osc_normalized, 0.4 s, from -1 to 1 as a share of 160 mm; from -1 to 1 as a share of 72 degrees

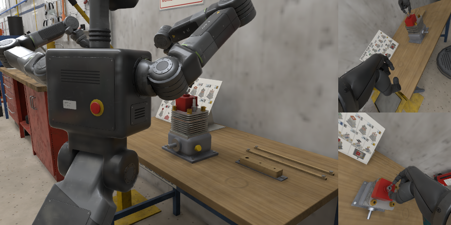R 411 -120 1053, 0 0 -100, 80 -60 0, 14, tips 15 26 124, 15 67 125, 6 43 74, -10 40 66, -22 40 58. L 412 362 1113, 0 0 -100, -50 87 0, 12, tips 17 -28 106, 17 -67 108, 6 -43 74, -10 -40 66, -21 -39 59. Base. Camera -688 -572 1233, 87 42 -24, 43 -90 -1

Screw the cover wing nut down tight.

[-0.002, -0.007, -0.011, 0.004, 0.005, 0.633, 0.74, -0.001, 0.008, 0.000, 0.001, -0.011, 0.000, 0.000, 0.000, 0.000, 0.000, 0.000, 0.000, 0.003, -0.007, 0.008, 0.000, 0.000, 0.000, 0.000, 0.000, 0.000, 0.74, 0.000, 0.000, 0.000, 0.000, 0.000, 0.000, 0.000, 0.000, 0.000, 0.000, 0.000, 0.000, 0.000, 0.000, 0.000, 0.000, 0.000, 0.000]
